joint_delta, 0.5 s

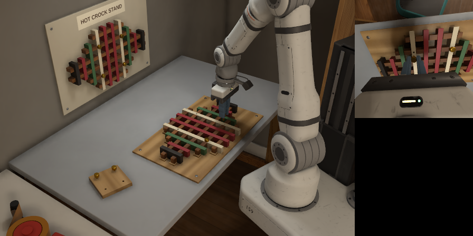R joints 99 11 131 0 38 -28, 2 -370 879, 0 -1 -100, 94 33 -1, 14. Torso joints 416. Base. Camera 803 534 1671, -46 -69 -56, -83 56 -2

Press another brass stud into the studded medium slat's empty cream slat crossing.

R507512513510476485486 B500500500
